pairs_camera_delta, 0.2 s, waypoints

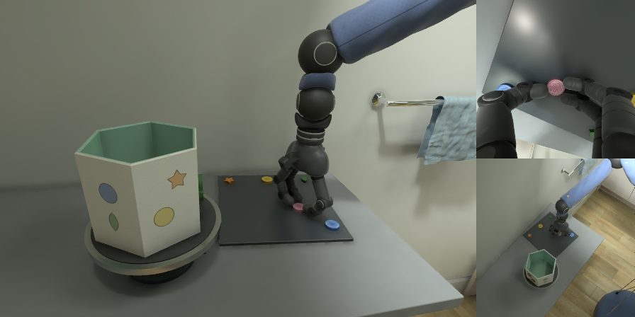R 154 121 689, -3 91 42, -55 -37 75, 21, tips 0 -24 158, 15 21 160, -15 20 160. Camera 408, 2 -91 -42

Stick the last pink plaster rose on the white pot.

position x=+12 y=+5 z=-5 rotation rx=-0.2 ry=+0.0 rz=-0.2 grip=-15 thumb thumb_x=+0 thumb_y=+4 thumb_z=-2 index index_x=+0 index_y=-5 index_z=-2 middle middle_x=+0 middle_y=-3 middle_z=-1
